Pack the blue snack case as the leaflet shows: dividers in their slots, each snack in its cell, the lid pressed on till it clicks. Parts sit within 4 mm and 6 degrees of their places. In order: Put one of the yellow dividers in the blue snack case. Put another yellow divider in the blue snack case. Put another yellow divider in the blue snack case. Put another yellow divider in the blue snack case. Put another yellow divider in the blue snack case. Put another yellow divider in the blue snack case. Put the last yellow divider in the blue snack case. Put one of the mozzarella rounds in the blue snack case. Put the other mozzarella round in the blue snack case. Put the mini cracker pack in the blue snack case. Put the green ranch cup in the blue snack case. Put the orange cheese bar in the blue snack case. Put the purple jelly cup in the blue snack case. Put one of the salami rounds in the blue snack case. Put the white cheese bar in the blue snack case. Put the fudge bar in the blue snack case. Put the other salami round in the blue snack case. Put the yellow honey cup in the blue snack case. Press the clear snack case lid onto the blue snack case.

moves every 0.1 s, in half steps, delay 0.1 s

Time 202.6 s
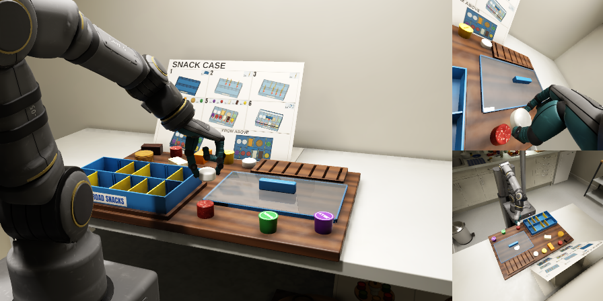C518 R487571452500600500594500534017t513519604i514559605m506537554e439499371

R393502579501458501500
R392502578500458503500
R392500578501458501500
R392500578501458501500
R393500579501458501500
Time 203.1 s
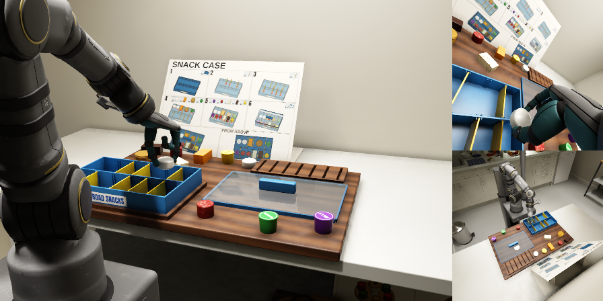C518 R467571466500600500581500558017t513519604i514559605m506538553e441497376

R393502579499458501500
R393502579499458501500
R393502579501458501500
R395504578501458501500
R399508574501458501500
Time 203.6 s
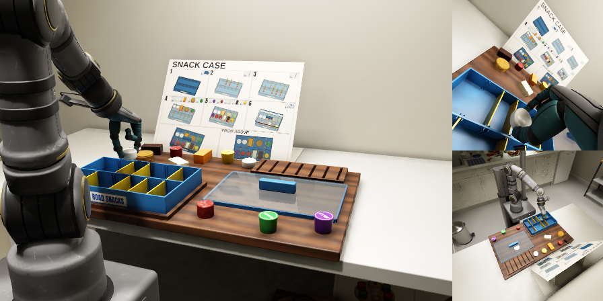C518 R442571484501600499558500582017t513519604i514559605m506538553e439495391

R412518564501462501500
R432532550501470501500
R455536534501478501500
hold
R493512507
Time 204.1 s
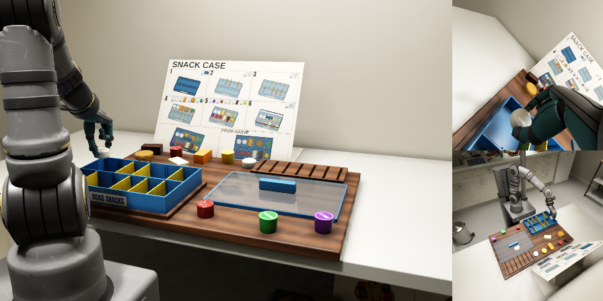C518 R426576495501600500538500593017t513519604i514559605m506538553e436496401

hold
R501500501
hold
hold
R504504502
R504510502
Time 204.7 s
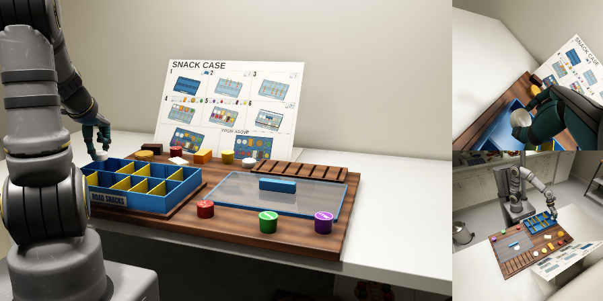C518 R425576496500600500536500593017t513519604i514559605m506538553e436496402

R504530502
R503548500
R503560500
R503558500
R503540500
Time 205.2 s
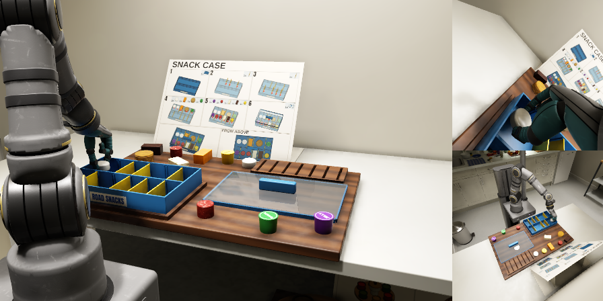C518 R426586496500600500537500593017t513519604i514559605m506538553e434497406

hold
R500506500t502511498i500489498
hold
hold
hold
